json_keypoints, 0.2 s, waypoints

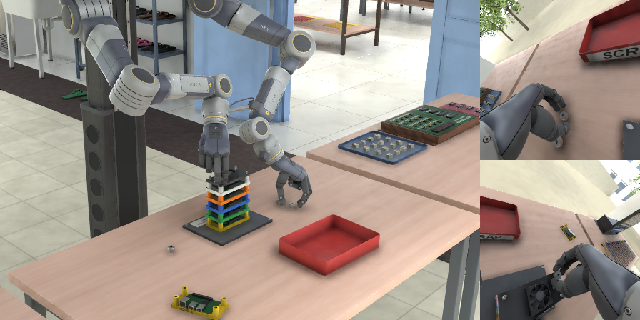R 403 -49 960, 0 0 -100, 71 -70 0, 11, tips 16 33 124, 24 58 125, 6 59 125, -10 41 65, -21 39 59. L 435 206 821, 0 0 -100, -75 -67 0, 30, tips 15 -23 125, 25 -69 125, 6 -69 125, -10 -42 58, -22 -41 53. Base. Camera 1619 -1250 1686, -64 67 -37, 72 69 1
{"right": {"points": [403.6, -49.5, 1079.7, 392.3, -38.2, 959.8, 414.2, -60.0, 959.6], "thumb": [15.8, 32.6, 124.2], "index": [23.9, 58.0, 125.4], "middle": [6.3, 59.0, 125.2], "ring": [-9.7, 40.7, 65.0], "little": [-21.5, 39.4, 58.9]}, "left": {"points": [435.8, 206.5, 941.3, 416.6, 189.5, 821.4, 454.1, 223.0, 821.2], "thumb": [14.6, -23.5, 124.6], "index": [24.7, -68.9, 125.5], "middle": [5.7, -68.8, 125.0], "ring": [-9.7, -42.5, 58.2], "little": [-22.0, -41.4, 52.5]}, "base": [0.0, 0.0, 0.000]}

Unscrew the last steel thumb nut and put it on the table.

{"right": {"points": [403.0, -48.9, 1080.2, 394.9, -43.4, 960.2, 412.1, -53.6, 960.2], "thumb": [15.8, 43.6, 121.2], "index": [22.8, 52.0, 123.4], "middle": [6.3, 54.0, 123.2], "ring": [-9.7, 40.7, 62.5], "little": [-20.5, 39.4, 55.9]}, "left": {"points": [434.1, 212.0, 967.5, 405.4, 193.4, 847.5, 463.6, 230.1, 847.6], "thumb": [15.3, -13.7, 124.3], "index": [23.9, -78.2, 125.4], "middle": [5.7, -78.2, 125.0], "ring": [-9.8, -41.8, 60.7], "little": [-21.9, -40.7, 55.4]}, "base": [0.1, 0.0, 0.000]}
